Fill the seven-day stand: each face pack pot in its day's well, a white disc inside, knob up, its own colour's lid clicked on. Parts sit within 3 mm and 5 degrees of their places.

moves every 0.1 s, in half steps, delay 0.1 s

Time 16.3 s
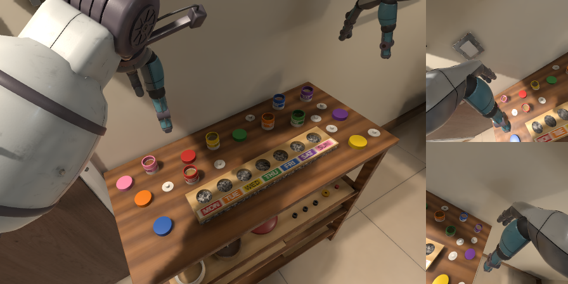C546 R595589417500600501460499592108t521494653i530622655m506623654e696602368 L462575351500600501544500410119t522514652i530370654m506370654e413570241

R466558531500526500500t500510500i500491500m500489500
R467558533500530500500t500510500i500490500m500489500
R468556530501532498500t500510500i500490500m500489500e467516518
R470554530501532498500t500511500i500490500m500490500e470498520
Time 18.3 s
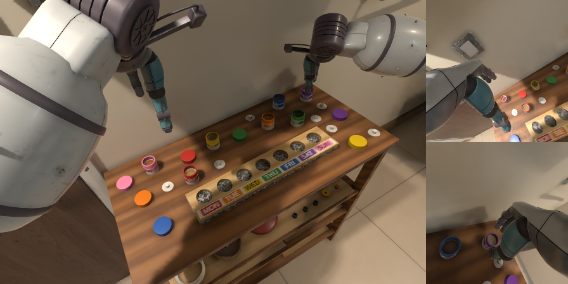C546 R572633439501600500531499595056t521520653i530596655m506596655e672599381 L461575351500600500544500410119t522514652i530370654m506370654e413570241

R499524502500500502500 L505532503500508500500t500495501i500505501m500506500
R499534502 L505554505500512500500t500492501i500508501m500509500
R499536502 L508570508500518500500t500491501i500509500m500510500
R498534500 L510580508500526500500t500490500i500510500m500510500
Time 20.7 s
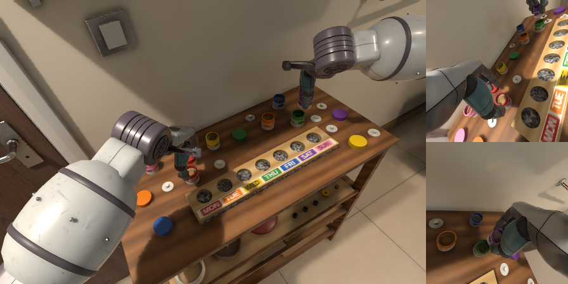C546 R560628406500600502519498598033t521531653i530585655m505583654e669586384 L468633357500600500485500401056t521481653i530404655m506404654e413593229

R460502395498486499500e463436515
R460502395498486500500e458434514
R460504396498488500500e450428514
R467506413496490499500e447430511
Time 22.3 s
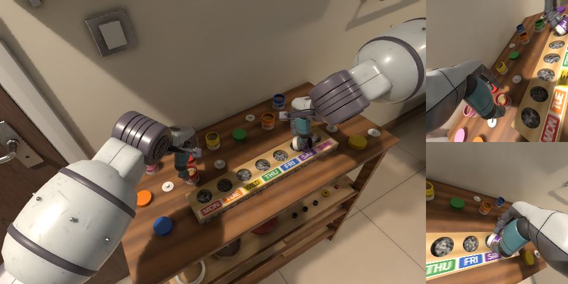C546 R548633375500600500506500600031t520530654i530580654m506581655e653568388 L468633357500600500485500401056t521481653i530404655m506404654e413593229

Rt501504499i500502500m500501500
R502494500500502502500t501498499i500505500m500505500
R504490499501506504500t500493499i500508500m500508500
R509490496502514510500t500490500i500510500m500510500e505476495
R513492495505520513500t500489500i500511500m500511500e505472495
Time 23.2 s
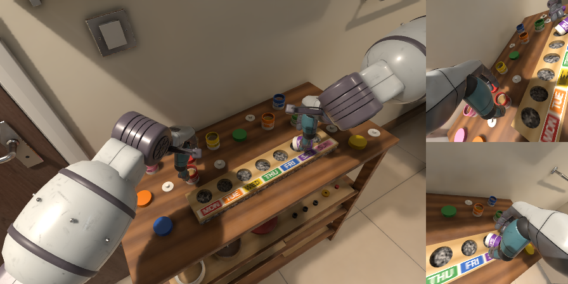C546 R551631374485599506527498596057t521519653i530597654m506597655e656561387 L468633357500600500485500401056t521481653i530404655m506404654e413593229

R518506489507530519500e500474498
R515504492505528519500e497484497
R513504493504522516500e495486497
R509504496502516510500e493480498
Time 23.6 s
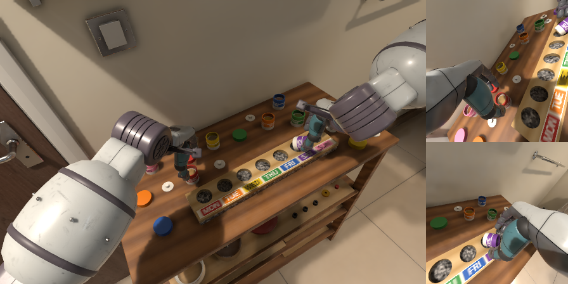C546 R554632372473595515546500589058t521519653i530597654m506597655e656557386 L468633357500600500485500401056t521481653i530404655m506404654e413593229

R504502499503510505500e492482500
hold
R500500500
hold
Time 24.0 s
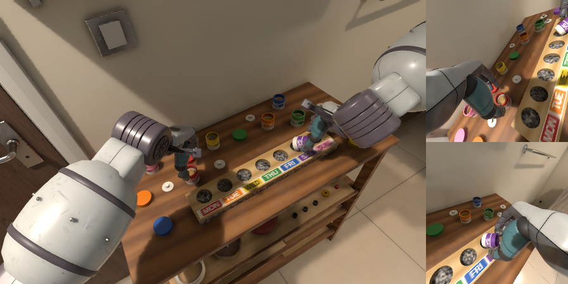C546 R555632372470594518552500586058t521519653i530597654m506597655e655555386 L468633357500600500485500401056t521481653i530404655m506404654e413593229

R500500500500498498500
R496506501
R494514501498496499500
R493522504
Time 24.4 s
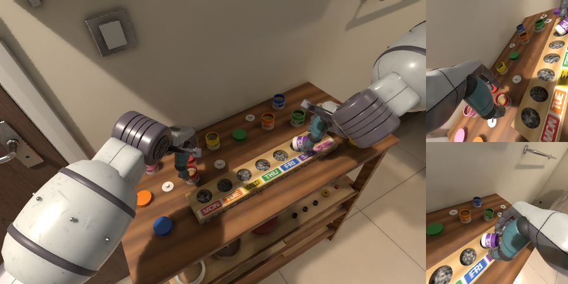C546 R555633372471594517551500586058t521519653i530597654m506597655e654556386 L468633357500600500485500401056t521481653i530404655m506404654e413593229

R495522503500498500500
R495518503
R497510503t500504500i500498500m500497500
R498506500t500508500i500494500m500494500
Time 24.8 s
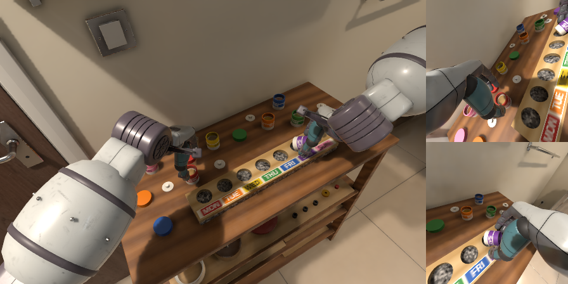C546 R554637373471594517549500587058t521519653i530597654m506597655e653558387 L468633357500600500485500401056t521481653i530404655m506404654e413593229

R500504500t500510500i500491500m500491500
Rt500511500i500490500m500490500
Rt500509500i500490500
Rt500498500i500501500m500495500
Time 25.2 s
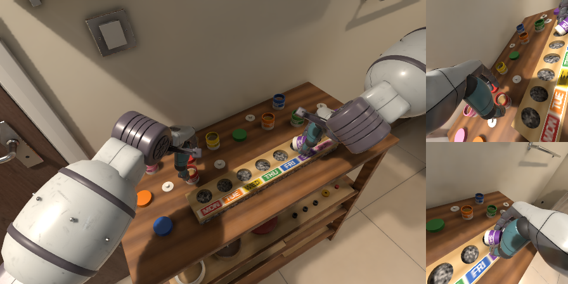C546 R554638373471594517550500587038t521529653i530588655m506587655e653559387 L468633357500600500485500401056t521481653i530404655m506404654e413593229

Rt501505499i500496499m500498499
Rt502516496i500490497m500496498
R500498500t502523494i500486497m500495498
R500492500t501518496i500489498
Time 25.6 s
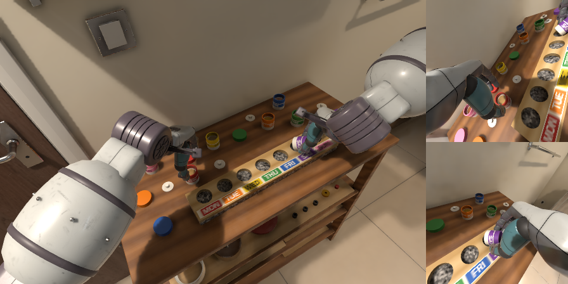C546 R554638373471594517550500587035t522530653i530586654m506585654e653559387 L468633357500600500485500401056t521481653i530404655m506404654e413593229

R498488500i500488497m501494498
R498484500497502495500
R497482503491504490500e485472497
R491480506486506483500e475470500
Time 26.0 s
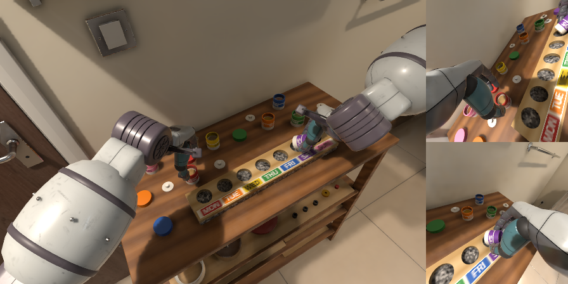C546 R553635373473595515550500586035t521530653i530586654m506585654e652556387 L468633357500600500485500401056t521481653i530404655m506404654e413593229

R489482507480508478500t502520495i499487497e463466499
R487486507477510473500t502522494i499486496m500493498e448444496
R487490507476512471500t502524494i499484496e439448496
R485492508476510471500t502525493i499483496m500492498e440464498
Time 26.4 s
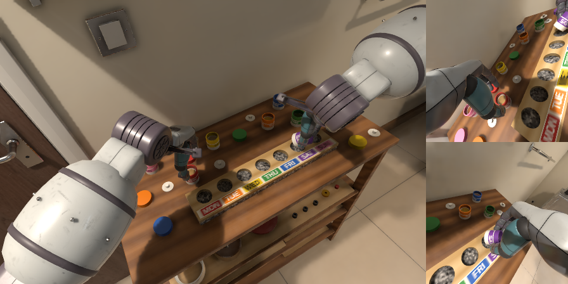C546 R552632374490599503556504583035t521531653i530586654m506585654e642546386 L468633357500600500485500401056t521481653i530404655m506404654e413593229

R487498507474510471500e437464495
R488500509474510471500t503525493e435464493
R488500509476510471500e436480497
R487502507476510471500e434488498
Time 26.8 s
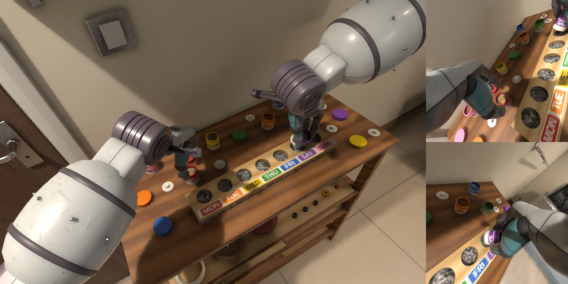C546 R550632374510598485563505577034t521531653i529586655m506584654e630541385 L468633357500600500485500401056t521481653i530404655m506404654e413593229

R490504509476512471500e432476492
R490504509476512471500e432482492
R488504509476510471500e428488491
R490506509477510473500e427490489
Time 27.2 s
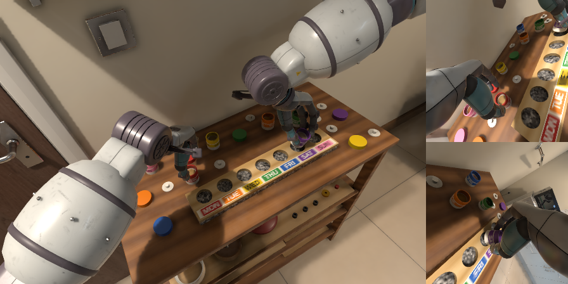C546 R549632375528590467570504571034t521531653i529586655m506584654e616538383 L468633357500600500485500401056t521481653i530404655m506404654e413593229

R490506509479510474500e436502493
R493506506482508478500e448510496
R495508505485506481500e451504493
R497506503490504486500e460492489
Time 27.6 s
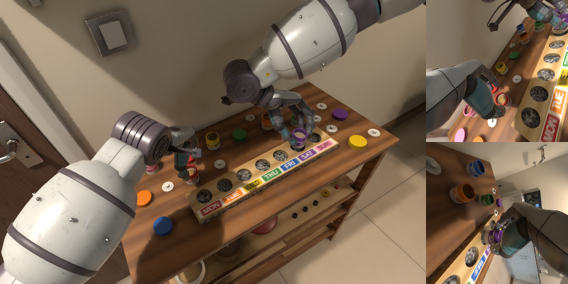C546 R548633376540578453575501566034t521531653i529586655m506584654e604538382 L468633357500600500485500401056t521481653i530404655m506404654e413593229

R498504500494502491500e471492491
R498500500
hold
hold
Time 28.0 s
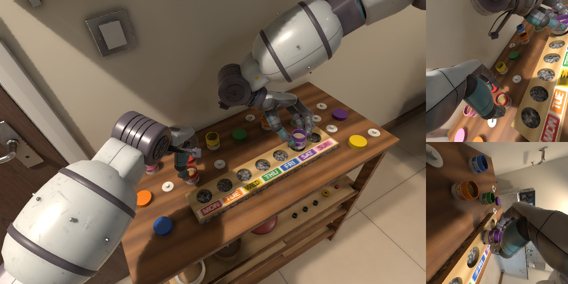C546 R547633376544574449576500565034t521531653i529586655m506584654e600537381 L468633357500600500485500401056t521481653i530404655m506404654e413593229

hold
R500500500502500501500
R501502498507500502500
R503502495509500502500
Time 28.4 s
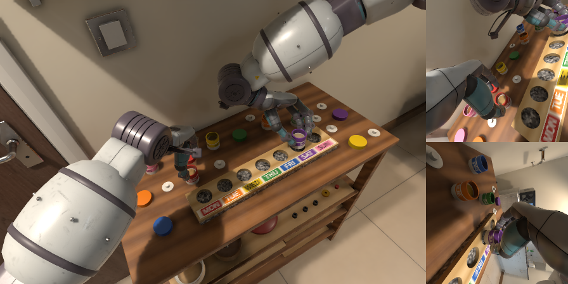C546 R547634376543575450576499565034t521531653i529586655m506584654e601537381 L468633357500600500485500401056t521481653i530404655m506404654e413593229

R503506497
R500510500502500501500
R500512500
R500512500
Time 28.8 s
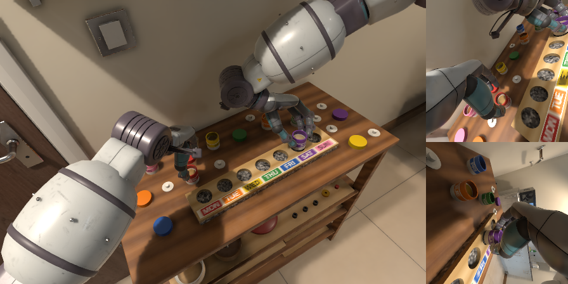C546 R548635376542577452576498565034t521531653i529586655m506584654e601537381 L468633357500600500485500401056t521481653i530404655m506404654e413593229

R500510500
R500510500
R500512500
R500512500t501516496i500488497m500495498
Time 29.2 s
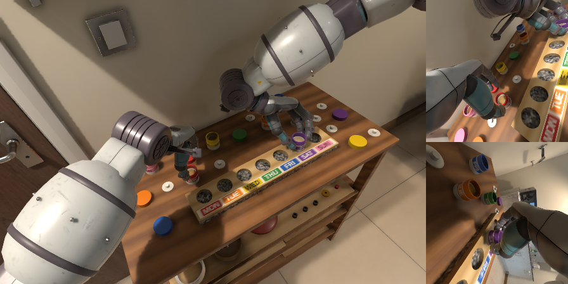C546 R548637376542577452576498565034t521531653i529586655m506584654e600538381 L468633357500600500485500401056t521481653i530404655m506404654e413593229

Rt500504500i500497500m500499500
R500500500t500499500i500501500m500501500
hold
Ri500501500m500501500
Rt501500500i500501500m500501500
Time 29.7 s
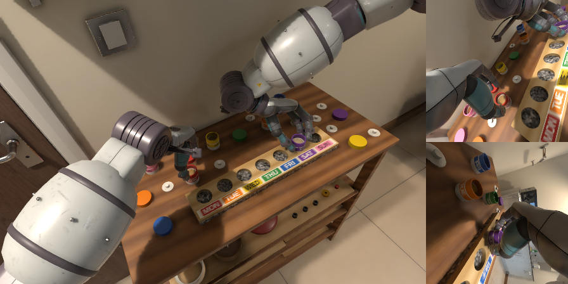C546 R548638376542577452576498565039t521529653i530589655m505587655e600539381 L468633357500600500485500401056t521481653i530404655m506404654e413593229

Rt500497500i500504500m500504500
Rt500496500
Ri500502500
Rt500499500i500499500m500502500
Ri500499500
hold
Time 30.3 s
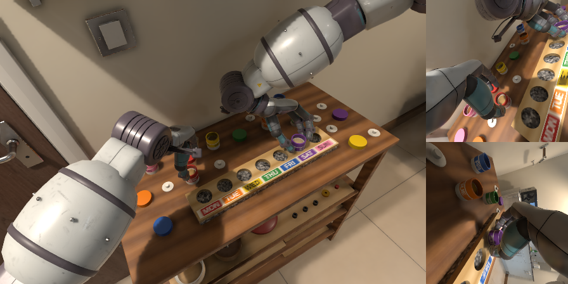C546 R548638376542577452576498565046t521525653i530591655m505591655e600539381 L468633357500600500485500401056t521481653i530404655m506404654e413593229

hold
R500498500t501498500i500502500m501502500 L498510499
R500496500t501494500i500505500m501505500 L498522499502502500500
R500490500i500505500e499490496 L498532499
R500482500m500503500e503486495 L498536500
